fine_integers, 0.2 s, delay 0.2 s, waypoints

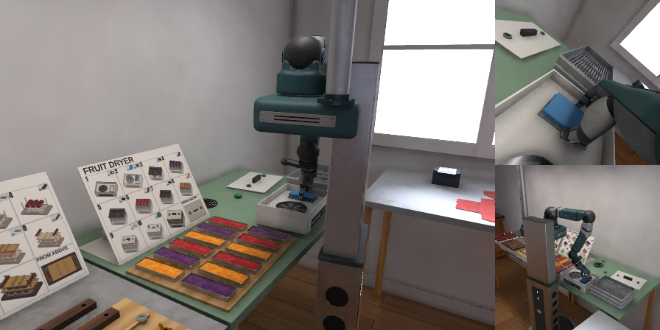R 93 -322 68, 11 -3 -99, -11 -99 2, 30, tips 17 14 124, 16 73 125, 6 45 63. Base. Camera -163 1034 548, 33 -91 -26, -94 -35 2
9332,-32229,6849,31089,-1633,1739,2995,1713,1378,12449,1614,7278,12464,642,4468,6279,0,0,0

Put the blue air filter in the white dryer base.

9427,-32321,6306,31123,-1641,1767,3165,1706,1145,12451,1602,7479,12465,644,4477,6281,-1,0,1
